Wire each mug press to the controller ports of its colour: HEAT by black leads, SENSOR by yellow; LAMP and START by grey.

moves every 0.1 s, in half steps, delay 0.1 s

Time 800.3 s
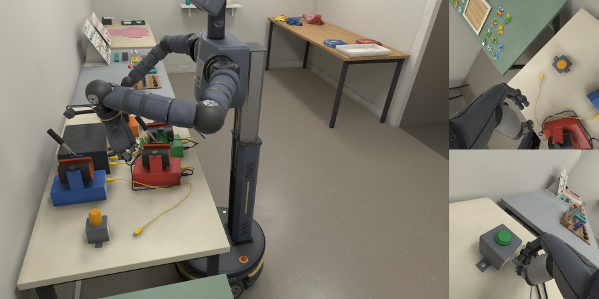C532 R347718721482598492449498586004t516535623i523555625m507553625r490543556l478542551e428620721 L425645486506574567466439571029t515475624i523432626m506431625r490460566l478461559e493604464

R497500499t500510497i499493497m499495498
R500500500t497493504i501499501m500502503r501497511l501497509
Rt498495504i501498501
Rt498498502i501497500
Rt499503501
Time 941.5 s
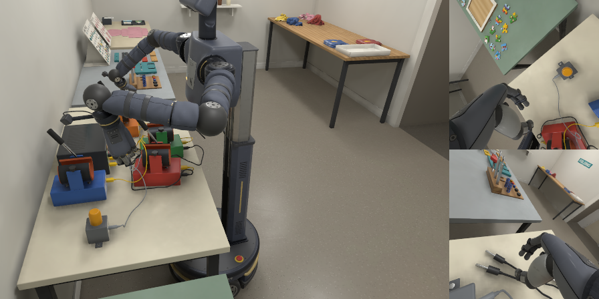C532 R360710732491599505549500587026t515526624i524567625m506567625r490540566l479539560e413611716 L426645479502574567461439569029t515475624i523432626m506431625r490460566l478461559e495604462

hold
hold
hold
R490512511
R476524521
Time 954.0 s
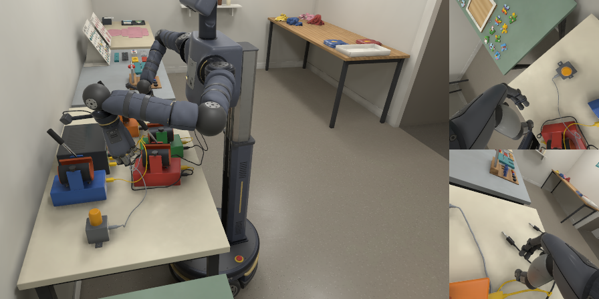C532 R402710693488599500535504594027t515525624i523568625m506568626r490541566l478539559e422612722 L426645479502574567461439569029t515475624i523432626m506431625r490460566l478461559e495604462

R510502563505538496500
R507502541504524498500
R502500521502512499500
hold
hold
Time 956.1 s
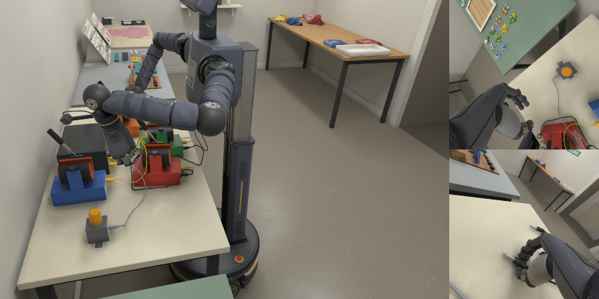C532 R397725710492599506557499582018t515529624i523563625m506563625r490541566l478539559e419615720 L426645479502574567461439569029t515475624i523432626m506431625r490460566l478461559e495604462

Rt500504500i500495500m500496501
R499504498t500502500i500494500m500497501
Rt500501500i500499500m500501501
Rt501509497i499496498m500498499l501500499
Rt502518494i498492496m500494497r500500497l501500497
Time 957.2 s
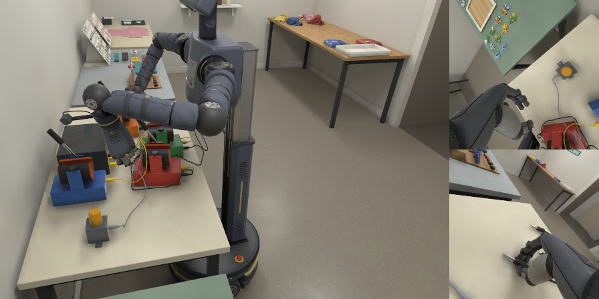C532 R397725710492599506557500582010t515533624i524558626m506559624r490540561l479539555e419615719 L426645479502574567461439569029t515475624i523432626m506431625r490460566l478461559e495604462

R500486500
R499478498m500491496r500501497l500501498
R498466496500498500500
R497452493500496500500
R498434479500496500500t503521492r499501499l500501499
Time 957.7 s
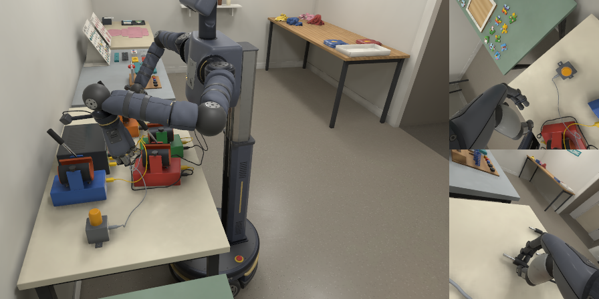C532 R396720709492599506557500582010t515533624i524558626m506559624r490541557l479540552e422613721 L426645479502574567461439569029t515475624i523432626m506431625r490460566l478461559e495604462

R499424463500494500500
R505428446498490501500
R509440431495488504500
R513456420493486505500
R515468413493484503500
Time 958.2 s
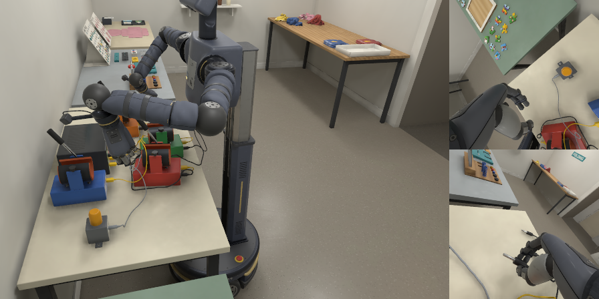C532 R397702698490599503550502586010t515533624i524558626m506559624r490542556l478541551e427609725 L426645479502574567461439569029t515475624i523432626m506431625r490460566l478461559e495604462

R517478410491484504500
R517482408491484504500e453508472
R512484408490484502500
R503484407490484502500
R496484410491478504500
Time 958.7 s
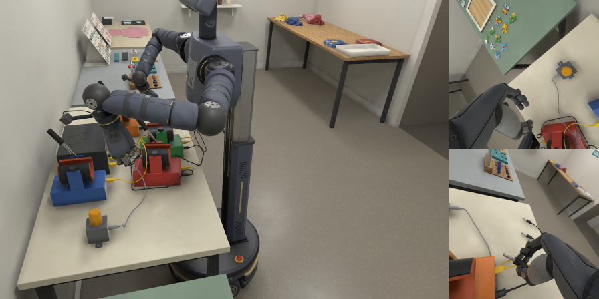C532 R401695673486599494537511592010t515534624i524558626m506559624r490542556l478541551e417611719 L426645479502574567461439569029t515475624i523432626m506431625r490460566l478461559e495604462

R487484414491470504500
R478484420493460503500
R472484425493452503500
R467484429491448504500
R462486432491448504500e469490463
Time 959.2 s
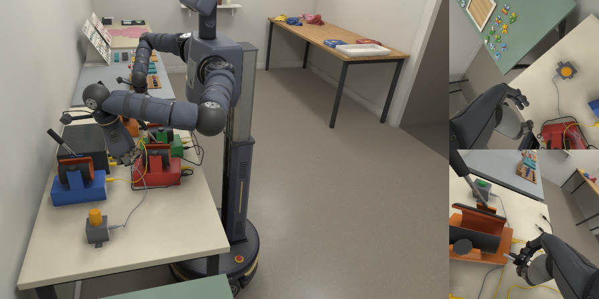C532 R397691650487598482506518598010t515534624i524558626m506559624r490542556l478541551e403614706 L426645479502574567461439569029t515475624i523432626m506431625r490460566l478461559e495604462

R457486436493450503500
R457486442492452501500
R468488455494464501500
R478492468496476502500
R489496485498488501500
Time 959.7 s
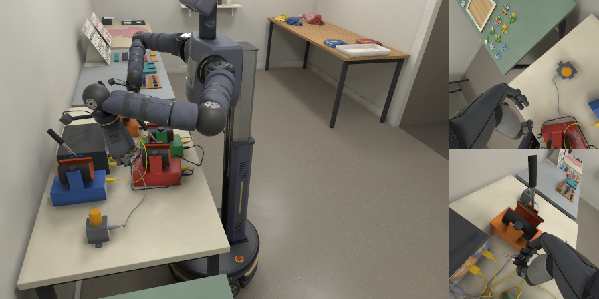C532 R386687633496596471462525589010t515534624i524558626m506559624r490542556l478541551e396611698 L426645479502574567461439569029t515475624i523432626m506431625r490460566l478461559e495604462

R497498497498496501500
hold
hold
hold
hold
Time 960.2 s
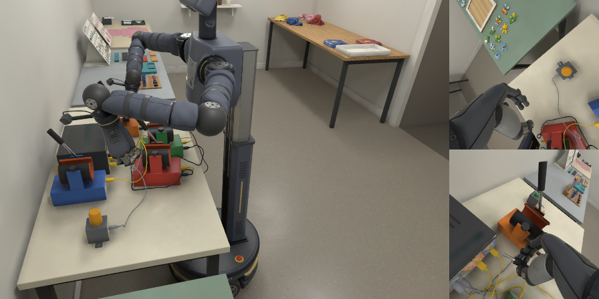C532 R385687632496595470458526587010t515534624i524558626m506559624r490542556l478541551e396611699 L426645479502574567461439569029t515475624i523432626m506431625r490460566l478461559e495604462

hold
hold
R503502501
hold
R500500500
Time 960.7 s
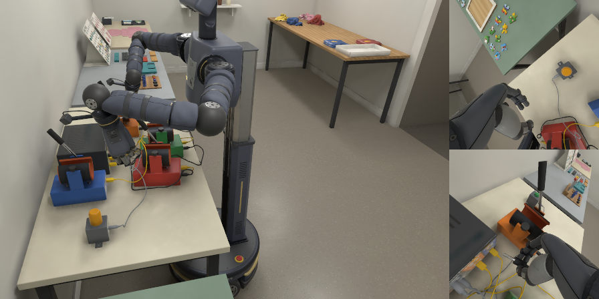C532 R386687632496595470458526587010t515534624i524558626m506559624r490542556l478541551e396611699 L426645479502574567461439569029t515475624i523432626m506431625r490460566l478461559e495604462

hold
hold
Rt504521492i498488495r500501499l500501499
hold
hold
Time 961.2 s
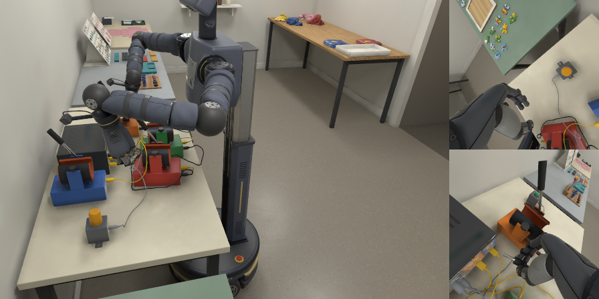C532 R386687632496595470458526587010t515534624i524558626m506559624r490542556l478541551e396611699 L426645479502574567461439569029t515475624i523432626m506431625r490460566l478461559e495604462

hold
hold
hold
hold
hold
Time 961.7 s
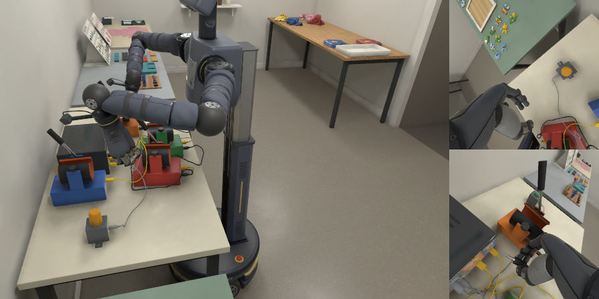C532 R386687632496595470458526587010t515533624i524558625m506559624r490543556l478542551e396611699 L426645479502574567461439569029t515475624i523432626m506431625r490460566l478461559e495604462

hold
hold
hold
hold
hold
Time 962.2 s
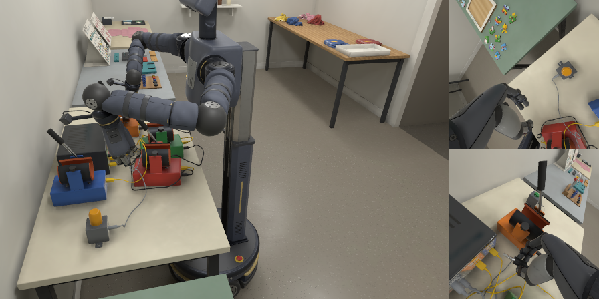C532 R386687632496595470458526587010t515533624i524558625m506559624r490543556l478542551e396611699 L426645479502574567461439569029t515475624i523432626m506431625r490460566l478461559e495604462

hold
hold
hold
hold
hold
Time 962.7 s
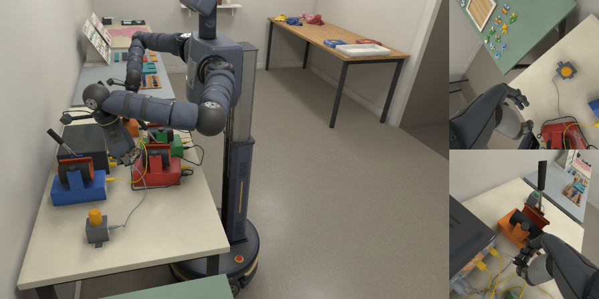C532 R386687632496595470458526587010t515533624i524558625m506559624r490543556l478542551e396611699 L426645479502574567461439569029t515475624i523432626m506431625r490460566l478461559e495604462

hold
hold
hold
hold
hold
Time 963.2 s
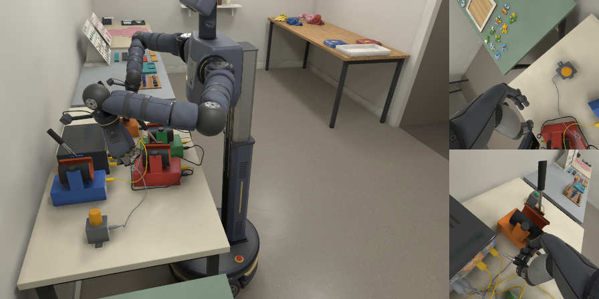C532 R386687632496595470458526587010t515533624i524558625m506559624r490543556l478542551e396611699 L426645479502574567461439569029t515475624i523432626m506431625r490460566l478461559e495604462

hold
hold
hold
hold
hold
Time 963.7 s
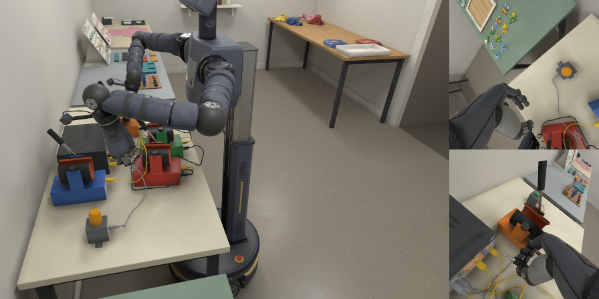C532 R386687632496595470458526587010t515533624i524558625m506559624r490543556l478542551e396611699 L426645479502574567461439569029t515475624i523432626m506431625r490460566l478461559e495604462

hold
hold
hold
hold
hold
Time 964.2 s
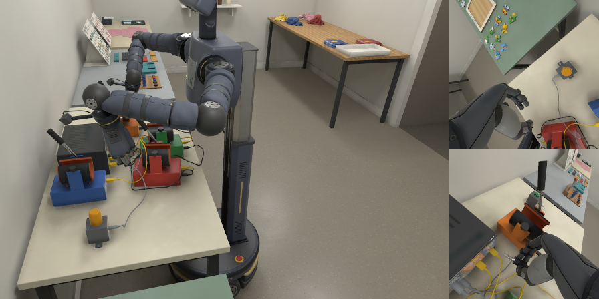C532 R386687632496595470458526587010t515533624i524558625m506559624r490543556l478542551e396611699 L426645479502574567461439569029t515475624i523432626m506431625r490460566l478461559e495604462

hold
hold
hold
hold
hold
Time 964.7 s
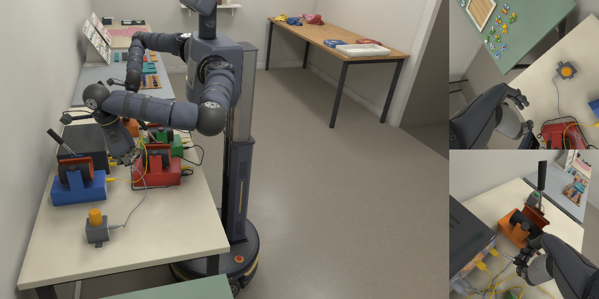C532 R386687632496595470458526587010t515533624i524558625m506559624r490543556l478542551e396611699 L426645479502574567461439569029t515475624i523432626m506431625r490460566l478461559e495604462

hold
hold
hold
hold
hold
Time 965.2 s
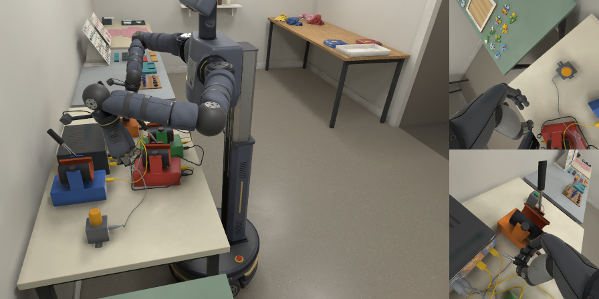C532 R386687632496595470458526587010t515533624i524558625m506559624r490543556l478542551e396611699 L426645479502574567461439569029t515475624i523432626m506431625r490460566l478461559e495604462

hold
hold
hold
hold
hold
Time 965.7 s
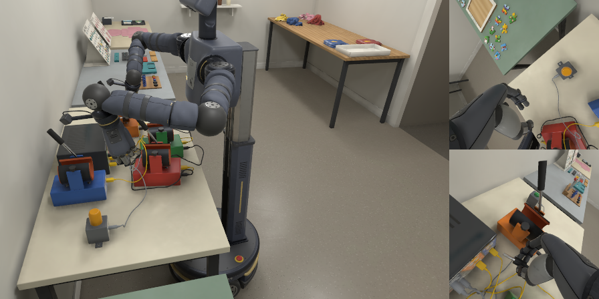C532 R386687632496595470458526587010t515533624i524558625m506559624r490543556l478542551e396611699 L426645479502574567461439569029t515475624i523432626m506431625r490460566l478461559e495604462

Rt505521493
hold
hold
hold
hold
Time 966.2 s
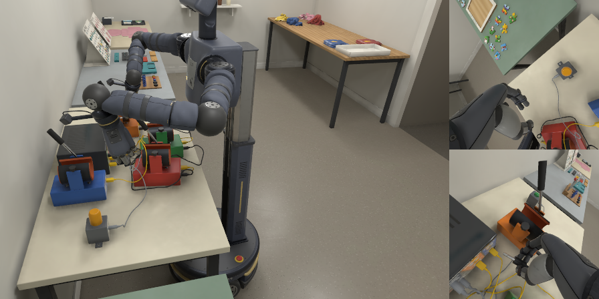C532 R386687632496595470458526587010t516533624i524558625m506559624r490543556l478542551e396611699 L426645479502574567461439569029t515475624i523432626m506431625r490460566l478461559e495604462

hold
hold
hold
hold
hold
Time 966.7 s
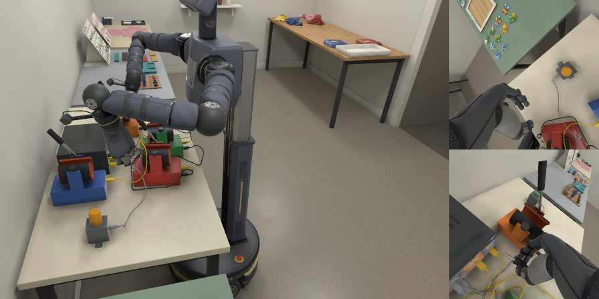C532 R386687632496595470458526587010t516533624i524558625m506559624r490543556l478542551e396611699 L426645479502574567461439569029t515475624i523432626m506431625r490460566l478461559e495604462

hold
Rt503521492
hold
hold
hold
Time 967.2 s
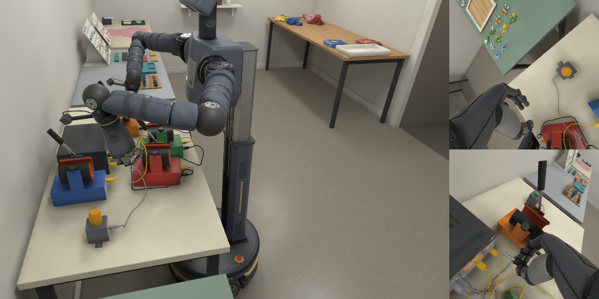C532 R386687632496595470458526587010t516533624i524558625m506559624r490543556l478542551e396611699 L426645479502574567461439569029t515475624i523432626m506431625r490460566l478461559e495604462

hold
hold
hold
hold
hold
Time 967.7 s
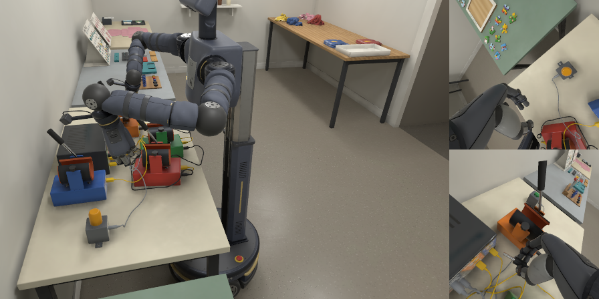C532 R386687632496595470458526587010t516533624i524558625m506559624r490543556l478542551e396611699 L426645479502574567461439569029t515475624i523432626m506431625r490460566l478461559e495604462

hold
hold
hold
hold
hold
